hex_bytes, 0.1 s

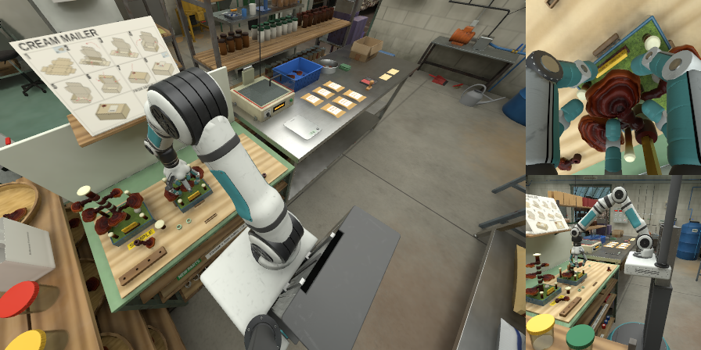R -355 689 439, 4 100 -5, -64 7 77, 64, tips 0 -38 146, 41 -15 147, 24 33 146, -24 33 146, -40 -14 147. Base. Camera 856, 0 81 58, 100 0 0

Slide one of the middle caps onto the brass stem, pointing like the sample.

7FD7F87E680080080091480080080080080080080080080080080080081380E801800800800
